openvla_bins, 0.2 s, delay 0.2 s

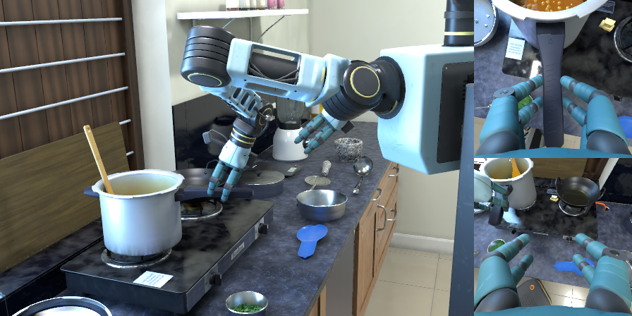R 183 -46 1423, -70 62 35, 24 -26 94, 66, tips 19 -41 131, 19 41 131, -19 41 131, -19 -41 131. L -41 80 1316, -37 87 33, 22 -26 94, 22, tips 19 18 130, 19 -21 131, -19 -20 131, -19 20 131. Camera 1505, -3 -96 -26

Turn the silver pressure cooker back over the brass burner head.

129 128 129 128 128 128 150 128 128 128 128 128 128 128 128 128 128 128 128 117 133 108 128 155 135 17 128 128 128 128 128 128 128 128 128 128 128 128
